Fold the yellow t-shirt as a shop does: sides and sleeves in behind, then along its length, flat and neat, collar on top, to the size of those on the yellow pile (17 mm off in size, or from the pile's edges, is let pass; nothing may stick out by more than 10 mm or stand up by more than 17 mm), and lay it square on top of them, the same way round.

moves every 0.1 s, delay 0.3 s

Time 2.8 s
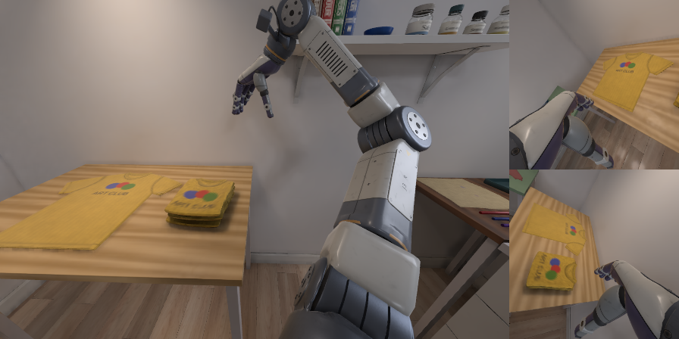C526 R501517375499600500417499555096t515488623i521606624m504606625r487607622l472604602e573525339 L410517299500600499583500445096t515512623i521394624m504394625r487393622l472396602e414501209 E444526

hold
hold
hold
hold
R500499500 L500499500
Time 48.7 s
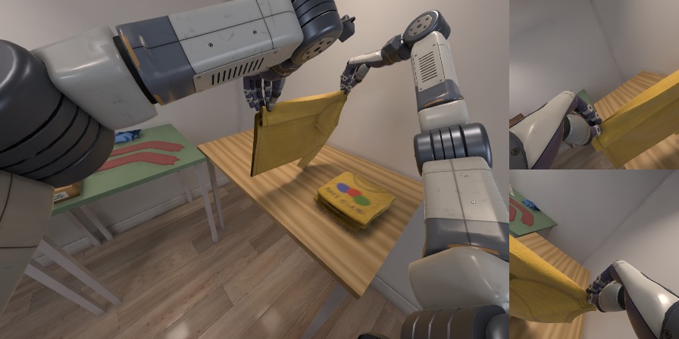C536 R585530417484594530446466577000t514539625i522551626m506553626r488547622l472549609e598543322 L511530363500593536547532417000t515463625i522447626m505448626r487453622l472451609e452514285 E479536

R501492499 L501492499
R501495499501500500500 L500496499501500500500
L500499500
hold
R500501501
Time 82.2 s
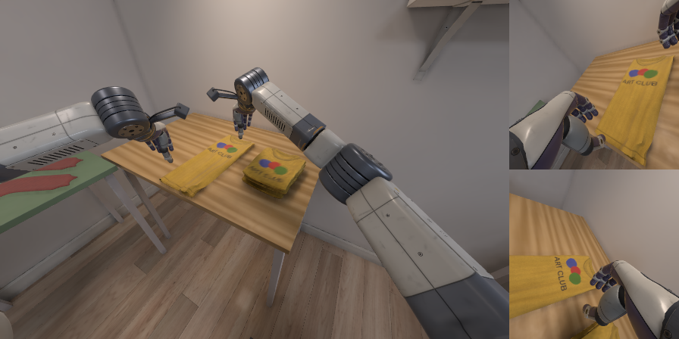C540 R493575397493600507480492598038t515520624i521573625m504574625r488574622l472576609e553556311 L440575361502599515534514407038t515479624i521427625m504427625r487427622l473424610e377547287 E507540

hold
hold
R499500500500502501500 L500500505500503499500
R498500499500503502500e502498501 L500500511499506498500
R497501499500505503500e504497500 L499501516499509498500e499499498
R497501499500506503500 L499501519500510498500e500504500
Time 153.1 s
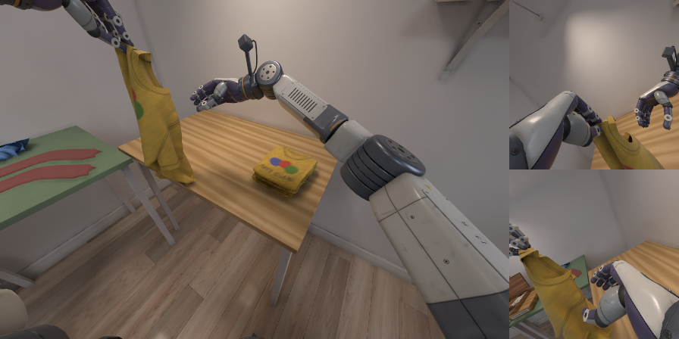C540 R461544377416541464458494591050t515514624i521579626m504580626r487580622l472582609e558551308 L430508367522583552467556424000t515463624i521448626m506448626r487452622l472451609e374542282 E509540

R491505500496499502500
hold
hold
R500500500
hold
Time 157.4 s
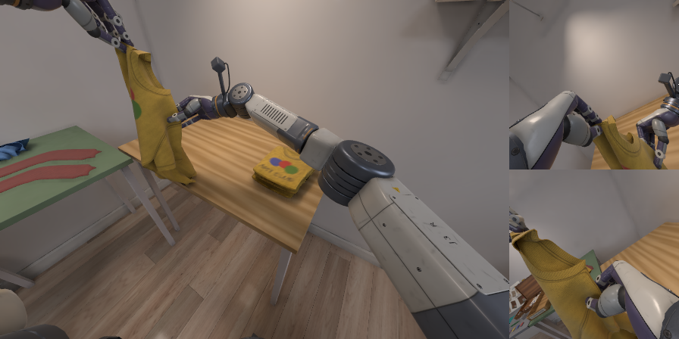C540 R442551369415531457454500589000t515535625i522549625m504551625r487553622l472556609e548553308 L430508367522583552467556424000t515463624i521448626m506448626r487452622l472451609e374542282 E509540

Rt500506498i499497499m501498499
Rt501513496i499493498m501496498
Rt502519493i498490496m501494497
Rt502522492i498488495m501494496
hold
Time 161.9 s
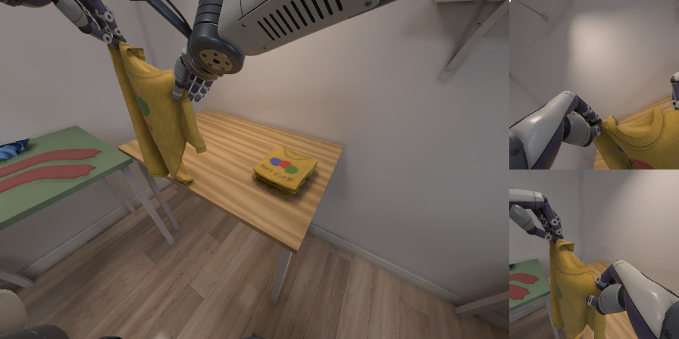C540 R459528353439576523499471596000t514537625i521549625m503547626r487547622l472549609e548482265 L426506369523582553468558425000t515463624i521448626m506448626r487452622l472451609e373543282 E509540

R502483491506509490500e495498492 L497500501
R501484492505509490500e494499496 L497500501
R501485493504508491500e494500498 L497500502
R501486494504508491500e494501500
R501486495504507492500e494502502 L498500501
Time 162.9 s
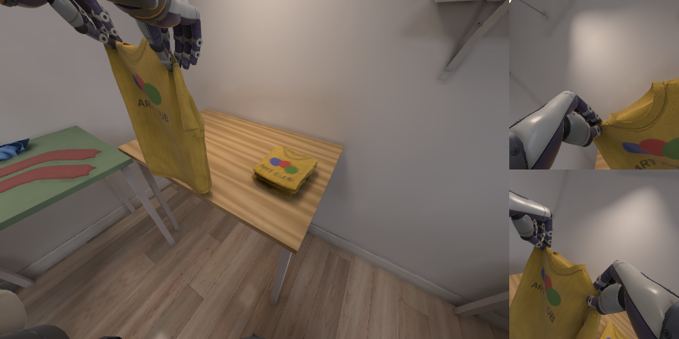C540 R462512346478584550515452587000t514537625i521549625m503547626r487547622l472549609e540479255 L423506370523582553468558425000t515463624i521448626m506448626r487452622l472451609e373543281 E509540

R500499500
hold
hold
hold
hold
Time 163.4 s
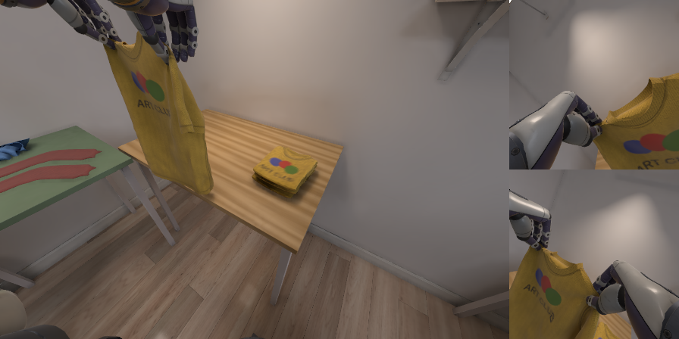C540 R463510345486584552516450585000t514537625i521549625m503547626r487547622l472549609e538480256 L422507370523582553468558425000t515463624i521448626m506448626r487452622l472451609e373543281 E509540

hold
hold
hold
hold
hold
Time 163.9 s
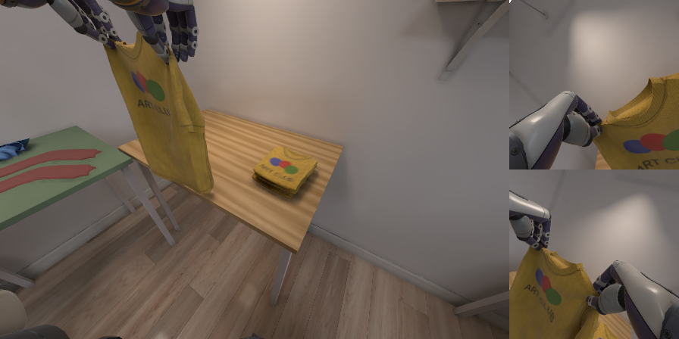C540 R463510345485584552516450585000t514537625i521549625m503547626r487547622l472549609e538480256 L422507370523582553468558425000t515463624i521448626m506448626r487452622l472451609e373543281 E509540

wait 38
R502502502 L502502503
R505505505e507502509 L505505507
R507508508e511504515 L508508510
R508510510e512506518 L509509512500499500500
R508510511500500501500e513507519 L509511512
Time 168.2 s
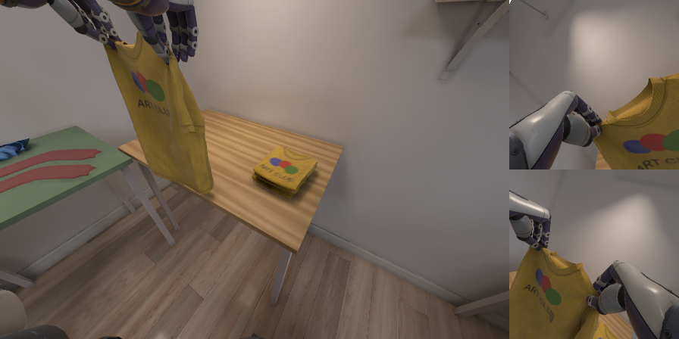C540 R463510345486584552516450585000t514537625i521549625m503547626r487547622l472549609e538480256 L423507370523582553468558425000t515463624i521448626m506448626r487452622l472451609e373543282 E509540

R509511511e513508520 L509512513500499500500
R510513513e513509521 L510513514
R510515515e513511522 L511515516500499500500
R511516517e513513523 L512517518500499500500
R511517517e513515523 L513518518501498500500
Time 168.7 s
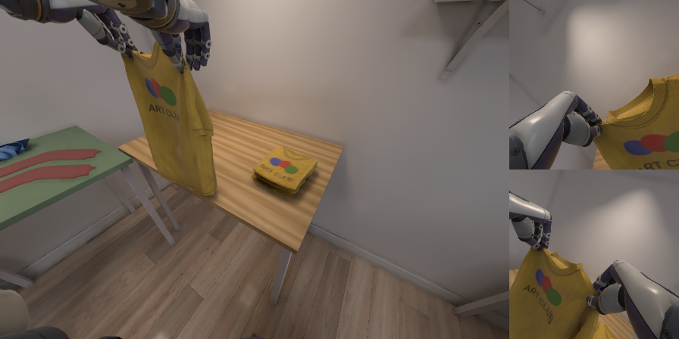C540 R467515350485584552516450585000t514537625i521549625m503547626r487547622l472549609e544483265 L427512376522582553469558424000t515463624i521448626m506448626r487452622l472451609e375544284 E509540

R512520518500500499500e514518526 L513520519
R513521520e516522529 L513522520500498500500
R513522521500500499500e516526530 L514523521500498500500
R514524522500500499500e516529529 L515524522501498500500
R514524522500500499500e516531528 L514525523
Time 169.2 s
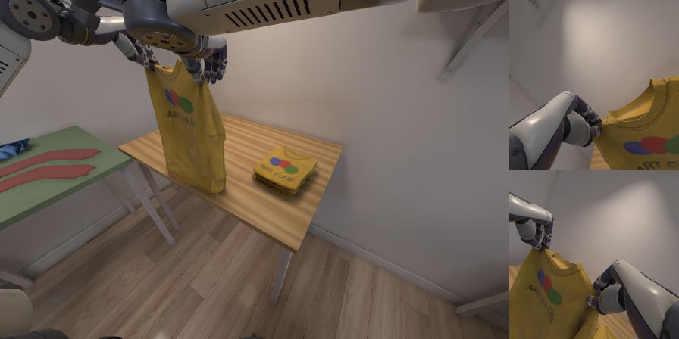C540 R473524359486584552516450585000t514537625i521549625m503547626r487547622l472549609e552491277 L433521386521582554471558424000t515463624i521448626m506448626r487452622l472451609e377545288 E509540

R514524522500500499500e515532526 L514525522501498500500
R514524522500500499500e515534524 L515525522501498499500
R514525523e512530519 L515525523501498499500
R515525523 L515526524501498500500
R515525523499499499500 L515526523502498500500
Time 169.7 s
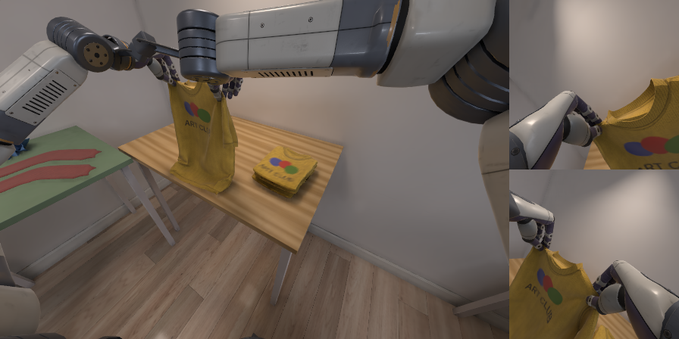C540 R480536370488585552515450585000t514537625i521549625m503547626r487547622l472549609e560506292 L441534397519581555473558423000t515463624i521448626m506448626r487452622l472451609e381548294 E509540

R514525523 L515525523
R515526524 L515526523502499499500
R514526524500499500500 L515527524502498500500
R515526524 L515527524501498500500
R514526523500499499500e504516506 L516526523501498499500
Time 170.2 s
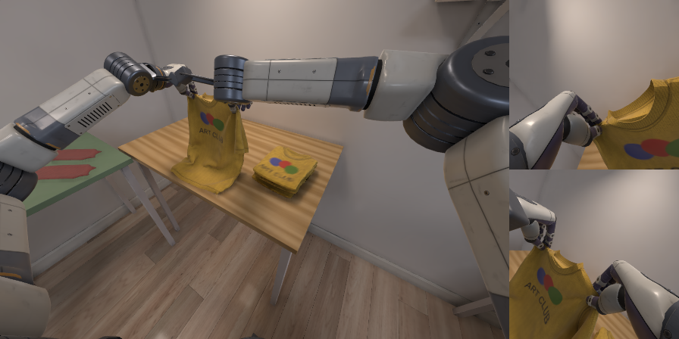C540 R488550383488585551514451586000t514537625i521549625m503547626r487547622l472549609e565518300 L449547410518580557476560424000t515463624i521448626m506448626r487452622l472451609e387552302 E509540

R514526523500499499500e502514505 L515526522502498499500
R514526523499498499500 L515527522502498500500
R514526523 L515527523502498500500
R515526524499499499500 L515526523502498500500
R514525523 L515526523502498500500
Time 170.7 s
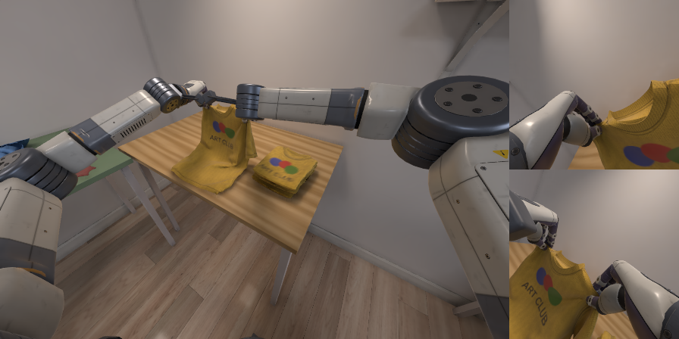C540 R496564395489586550512451586000t514537625i521549625m503547626r487547622l472549609e568528303 L457562422517578560479562425000t515463624i521448626m506448626r487452622l472451609e396558310 E509540

R513524522500498499500 L514526522502498499500e525511514
R512524522499498500500 L513525522502497499500
R513524521499498500500 L512525521502497500500
R512523520499498499500 L512524519502498500500
R511522519 L511523518502498500500
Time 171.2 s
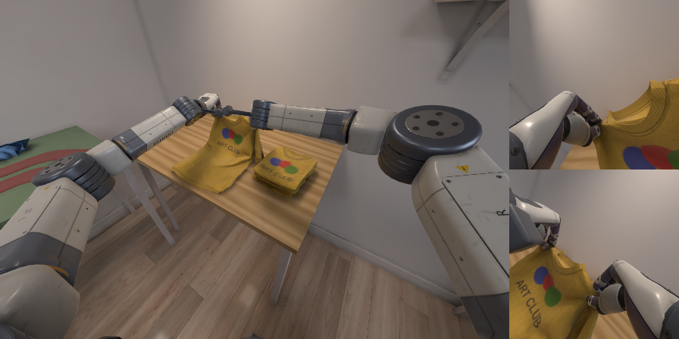C540 R503577407489587548508453588000t514537625i521549625m503547626r487547622l472549609e568538306 L465576434516577562482564426000t515463624i521448626m506448626r487452622l472451609e408565317 E509540

R509521517499499499500 L510521517502498500500
R508521515e492526502 L509522514501498500500
R507520513499499499500e492528502 L508521513501498500500
R507520512499499499500e489524501 L507519512501498500500
R506518511499499499500e486520501 L506518510501498500500
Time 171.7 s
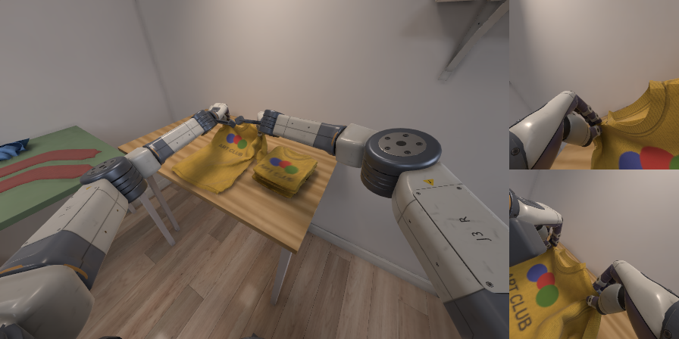C540 R509589418488588546505455589000t514537625i521549625m503547626r487547622l472549609e564548308 L471588444513575565485567427000t515463624i521448626m506448626r487452622l472451609e423572322 E509540

R505517510499499499500 L504516509
R504515509499499499500 L504514508501498499500
R503513507499500499500 L504512507
R502511505499500499500 L503512505501499500500
R501507503
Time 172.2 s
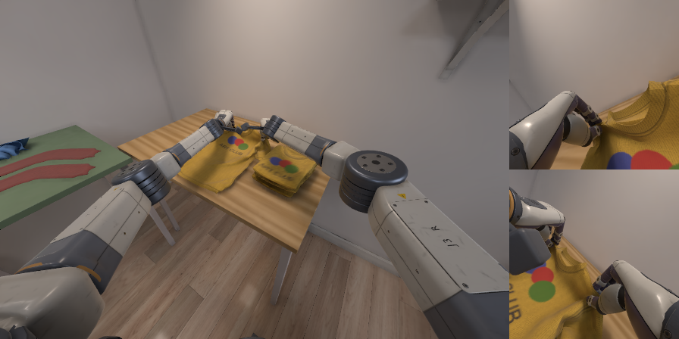C540 R512598424489589543502457590000t514537625i521549625m503547626r487547622l472549609e558559309 L475597450512574566487567427000t515463624i521448626m506448626r487452622l472451609e435575324 E509540

L500503501
hold
hold
hold
L500500500
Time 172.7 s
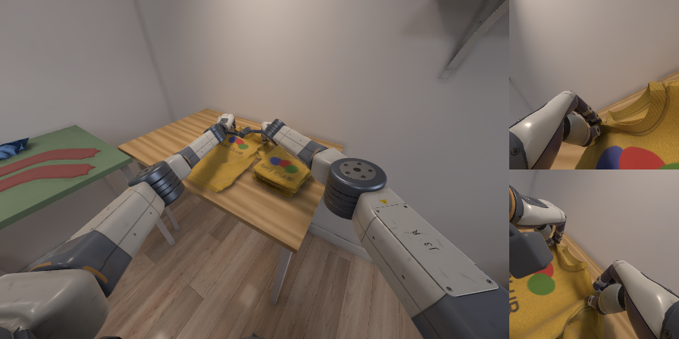C540 R514603426490590542501458591000t514537625i521549625m503547626r487547622l472549609e551563308 L476602453511573567489568428000t515463624i521448626m506448626r487452622l472451609e443577324 E509540

Rt503520493i499489496m501496498 Lt505464481
Rt502510496i500498499m501504499r500507501l498506501 Lt503476490i499512495m499503497r500493501l498494501
Rt501494499i500514502m500514501r499518501l498517501 Lt501500498i500493500m498489499r499484501l498483501
Rt500484499i500522500m500523500r499521501l500523500 Lt500515500i499483500m498482499r500477500l500476500
Rt501483500i499523500m500518500r501514499 Lt500520501i499480499m499484499r501481500
Rt500488500i499515498m500513499r501508498 Li499484498m500488500r501490499l502491499
Rt500496500i500507499r501506499l501505499 Lt500506500i500494499m500495500l501496499
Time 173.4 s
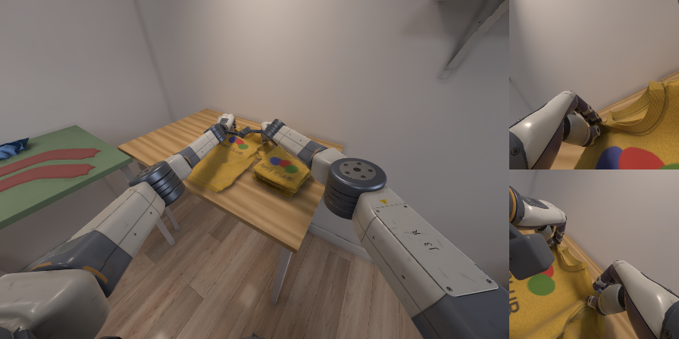C540 R514603426490590542502458591000t514537624i521550626m504552625r487555623l470556610e551563308 L476602453511573567489568428002t515462624i522445627m505444626r487445623l470444610e443577325 E509540

Ri500501500m500503500 Lm500499500r500499499
hold
hold
hold
hold
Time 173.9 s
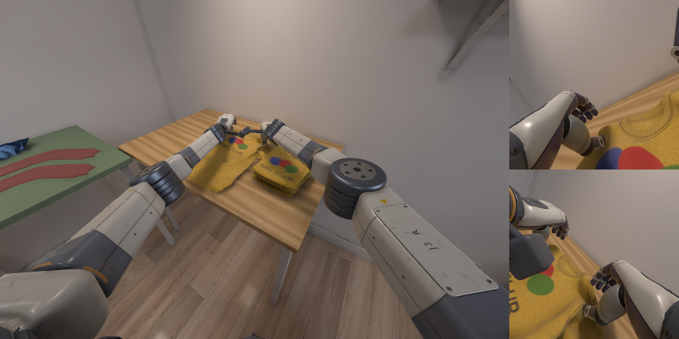C540 R514603426490590542502458591037t515521624i521573626m504573625r487573622l472576609e551563308 L476602453511573567489568428038t515480624i521427625m504427625r487427622l472425609e443577325 E509540

hold
hold
R500499500 L500499500
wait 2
R500499500 L500499500
R500497500 L500497500
R500492500 L499493499499500500500
R500488499 L499490498
R500485499501500500500 L499487497498500501500
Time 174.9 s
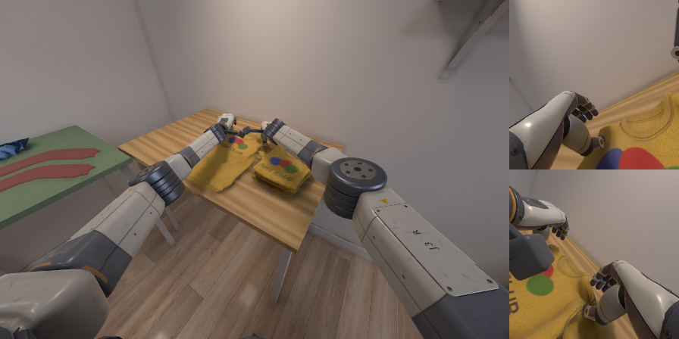C540 R514603426490590542502458591037t515521624i521572626m504573625r488573622l472576609e551563308 L476601453511573567489568428038t515480624i521427625m504427625r487426622l472424609e443577325 E509540

R500484499501499500500 L499486497498500501500
R501484499501499500500 L498485497498500500500
R500484498 L498486496497500500500e489487500
R500487498501499499500 L497486495497500501500e487486499
R500488498 L496487492496500501500
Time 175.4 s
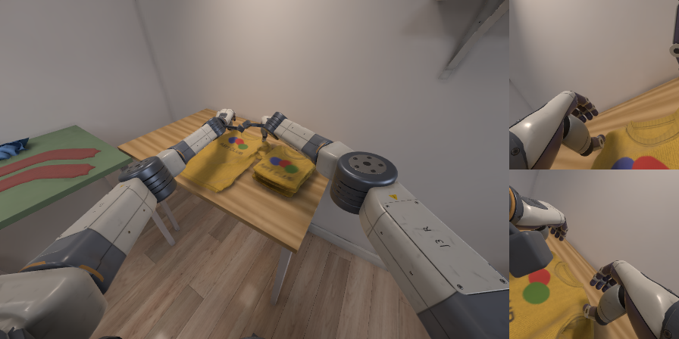C540 R514595426490590543501457590037t515521624i521572626m504573625r488573622l472576609e554560308 L475596451510575565488566426038t515480624i521427625m504427625r487426622l472424609e438574325 E509540

R500491498501498499500 L493488487495500500500
R499491498500498499500 L490486482494501500500
R499492497500497498500 L487487477493502500500
R499491496501497498500 L486487473492502500500
R500492496501497498500 L484488471491501500500
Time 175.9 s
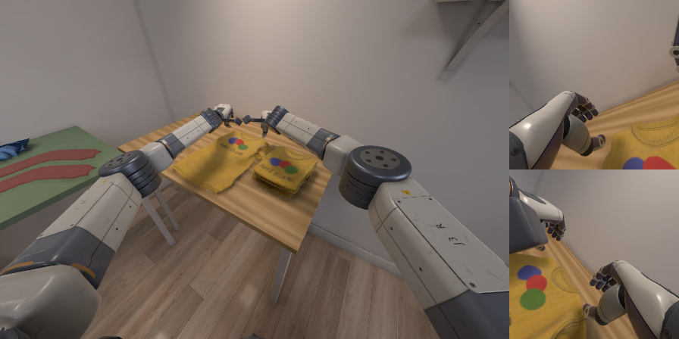C540 R514590425490589544498455589037t515521624i521572626m504573625r488573622l472576609e558556309 L473589446510579560488561422038t515480624i521427625m504427625r487426622l472424609e430569324 E509540

R500493497501497498500 L484490469491501499500
R500494497500497498500 L484492469492501499500
R499495497500497498500 L485494470492501499500e471492485
R499497498500497499500 L486497470492500499500e474491486
R500498498500497499500 L488499469493498499500
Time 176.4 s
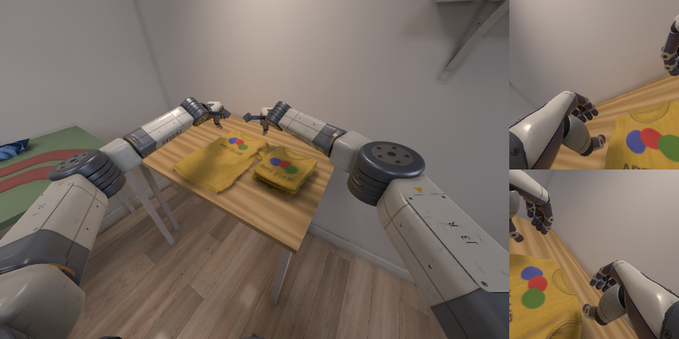C540 R513586423491589545492454589037t515521624i521572626m504573625r488573622l472576609e562554309 L465584431511587548486549414038t515480624i521427625m504427625r487426622l472424609e412565319 E509540

R500498498500498499500 L489501467493496499500
R499498498501498499500 L490501465493494499500
R499498498501498499500 L492503463493493500500
R500499498500498499500 L494503463493492500500
R500499499500498499500 L495503464494491499500
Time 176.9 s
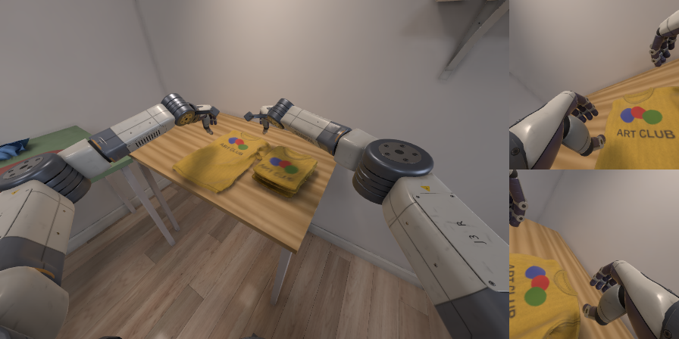C540 R513584422491589544487455588037t515521624i521572626m504573625r488573622l472576609e564553308 L458583414511592537490538408038t515480624i521427625m504427625r487426622l472424609e398562311 E509540

R500499499500498499500 L497503466494491499500e490496491
R500499499500498499500 L498504470494491499500e492495493
R500500499500498500500 L500503472495492499500
R500501499500498500500 L502503474495492499500
R500499500500498500500 L502503476495492499500
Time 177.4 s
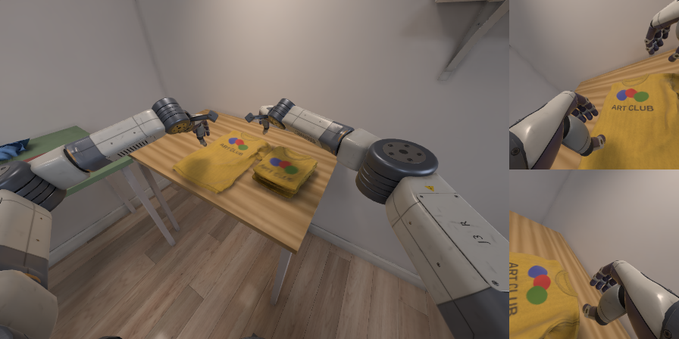C540 R513584421491589545482454587037t515521624i521572626m504573625r488573622l472576609e566553308 L455585394507596528505528404038t515480624i521427625m504427625r487426622l472424609e390562304 E509540

R500500499500498500500 L503504477495493499500
R500500499500498500500 L504504478496493499500
L505504479496493499500
R500500500500499500500 L507504480496493499500
R500500500500498500500 L508504481496493499500
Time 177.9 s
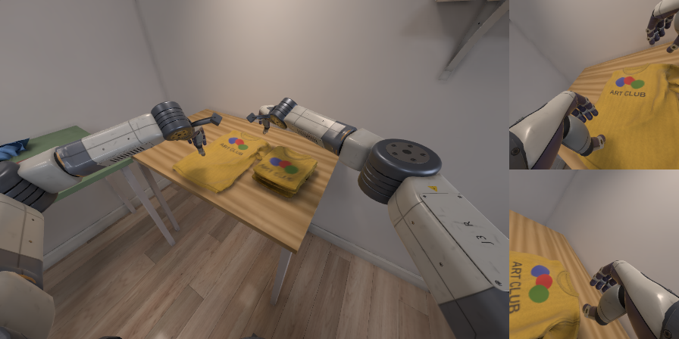C540 R513584421490589544479454586037t515521624i521572626m504573625r488573622l472576609e567552308 L456586380506598521519520404038t515480624i521427625m504427625r487426622l472424609e388561303 E509540

L508504484497493499500
L505503491
L502501497
hold
hold
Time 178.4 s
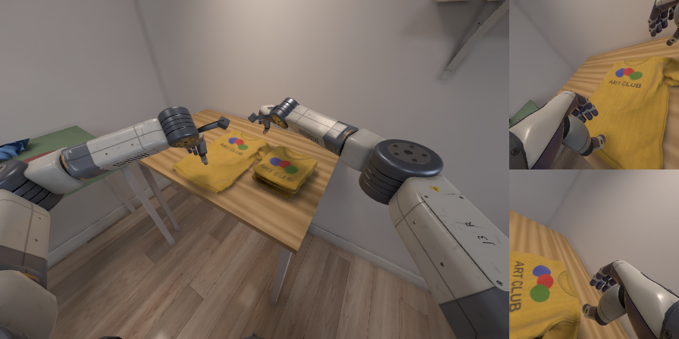C540 R513583421489589544477454586037t515521624i521572626m504573625r488573622l472576609e568553308 L459588371505598517532514406038t515480624i521427625m504427625r487426622l472424609e389561304 E509540

R501500499
L501500501
R503500500 L502500501 B500500502
R505500500 L504500501 B500500503
R506500500500501500500 L504500501500501500500 B500500504
R508500499 L506500501 B500500505
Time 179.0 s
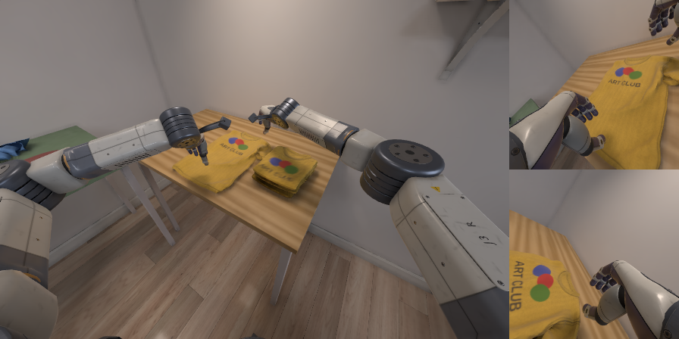C540 R513583421489589544477454586037t515521624i521572626m504573625r488573622l472576609e568553308 L459588371505599516532514406038t515480624i521427625m504427625r487426622l472424609e390561305 E509540

R510500499500502500500e508496499 L507500502500501500500 B500500507
R511500499e508495500 L509500502500502500500 B500500508
R512500499500502500500 L509500503 B500500509
R515500499 L511501503500502500500 B500500509
R516501499500502500500 L513501503500502500500 B500500511
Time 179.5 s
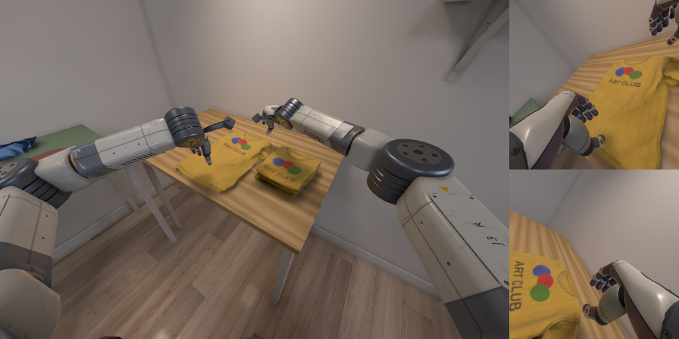C540 R517584420489589545479454586037t515521624i521572626m504573625r488573622l472576609e571552307 L462589371505599516530514406038t515480624i521427625m504427625r487426622l472424609e392562307 E509540

R518500498500503500500 L514500503500503500500 B500500512
R517500497500503500500 L514499503500503500500 B500500513
R520499498500503500500 L515499503500503499500 B500500514
R521500497500503500500 L517500503500503499500e509498507 B500500515
R523500496500503500500 L518501503500503500500e511498508 B500500515
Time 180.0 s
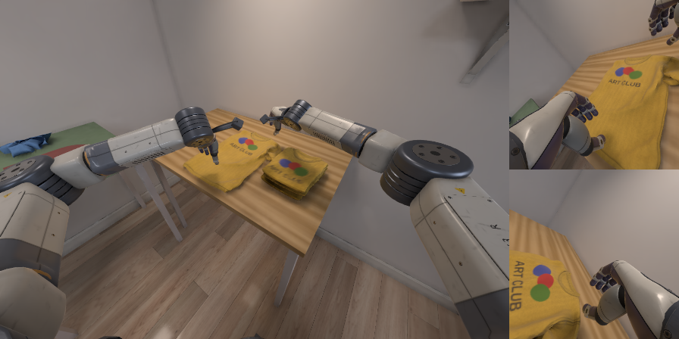C540 R525584419491589545482454587037t515521624i521572626m504573625r488573622l472576609e578552306 L469589373506599516526514404038t515480624i521427625m504427625r487426622l472424609e396562310 E509540

R525500496500503500500 L519500503500503500500e513499509 B500500516
R526499496500503500500e518496494 L520499503500504500500e514499509 B500500518
R526500495499504500500e518496493 L520500503500504500500e514499509 B500500519
R527499494500504500500e519498493 L521500503500504500500 B500500519
R528501494500504500500e520500491 L523500502500504500500 B500500520
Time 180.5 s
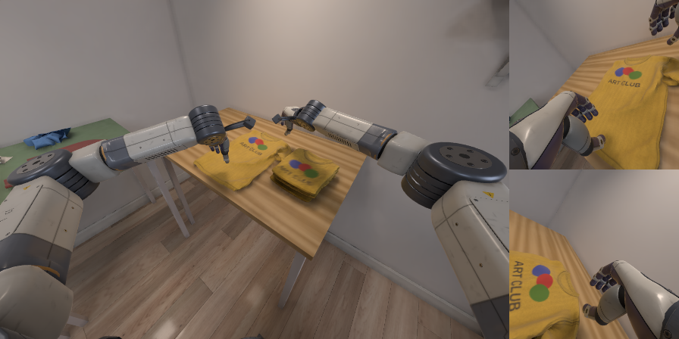C540 R537584418494589545487454588037t515521624i521572626m504573625r488573622l472576609e587551303 L478589374507599515521514403038t515480624i521427625m504427625r487426622l472424609e402561314 E509540

R529501493500504500500e519499492 L524500502500504500500 B500500520
R530500492500504500500e521498489 L524500501500504500500 B500500521
R531500492500505500500 L524500501500505500500 B500500522
R531499491500505500500 L525500501501505500500 B500500523
R531500490500505500500 L526500501501504500500 B500500523
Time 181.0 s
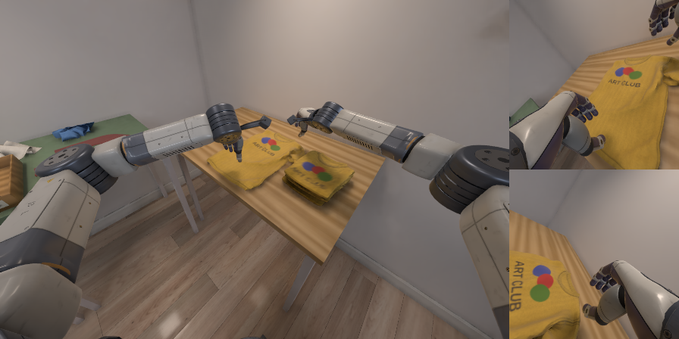C540 R552584414497589546494454589037t515521624i521572626m504573625r488573622l472576609e597550299 L490589375508599515513513402038t515480624i521427625m504427625r487426622l472424609e411561319 E509540

R533500489500505500500 L527501500500504500500 B500500523
R533500489500504500500 L528500500500505500500 B500500523
R533500488500505500500e519497486 L528500499500505500500 B500500524
R532500487499505500500 L527500499500505500500 B500500524
R533499486500505500500 L528500498500505500500e519496505 B500500525
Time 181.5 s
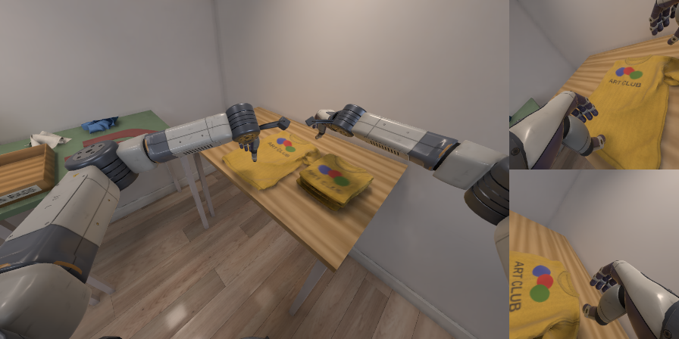C540 R570583409501589546502454589037t515521624i521572626m504573625r488573622l472576609e608551292 L504589376509599514505514401038t515480624i521427625m504427625r487426622l472424609e421561323 E509540

R534500486500505500500 L528500497500505500500 B500500525
R533501485500505500500 L528499497500505500500 B500500525
R533501484500505500500 L528500497500506500500 B500500525
R533500484500505500500 L528500496500505499500 B500500525
R532499484500505500500e516497480 L528500495500505499500 B500500525
